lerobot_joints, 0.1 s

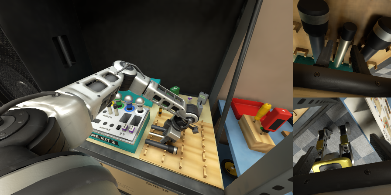R joints 117 48 -80 128 -56 102 -95, 281 -152 1167, 0 0 -100, 0 -100 0, 110. L joints 86 33 -116 92 -98 86 -5, 415 232 849, -16 37 -92, -92 -39 0, 37. Torso joints 451. Base. Head 43 35. Camera 104 60 1341, 59 56 -58, 68 -73 0
{"right_j1.pos": 117.4, "right_j2.pos": 47.9, "right_j3.pos": -79.9, "right_j4.pos": 127.5, "right_j5.pos": -56.5, "right_j6.pos": 101.5, "right_j7.pos": -95.3, "right_grip.pos": 100, "left_j1.pos": 85.6, "left_j2.pos": 32.8, "left_j3.pos": -115.6, "left_j4.pos": 92.0, "left_j5.pos": -97.6, "left_j6.pos": 85.8, "left_j7.pos": -4.7, "left_grip.pos": 34, "t1.pos": 451.0, "forward.pos": 0.0, "left.pos": 0.0, "turn_left.pos": 0.0, "pan.pos": 43.2, "tilt.pos": 35.4}

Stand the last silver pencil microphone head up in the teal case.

{"right_j1.pos": 117.4, "right_j2.pos": 47.9, "right_j3.pos": -79.9, "right_j4.pos": 127.5, "right_j5.pos": -56.5, "right_j6.pos": 101.5, "right_j7.pos": -95.3, "right_grip.pos": 100, "left_j1.pos": 85.6, "left_j2.pos": 32.8, "left_j3.pos": -115.6, "left_j4.pos": 92.0, "left_j5.pos": -97.6, "left_j6.pos": 85.9, "left_j7.pos": -4.7, "left_grip.pos": 0, "t1.pos": 451.0, "forward.pos": 0.0, "left.pos": -0.1, "turn_left.pos": 0.0, "pan.pos": 43.2, "tilt.pos": 35.4}
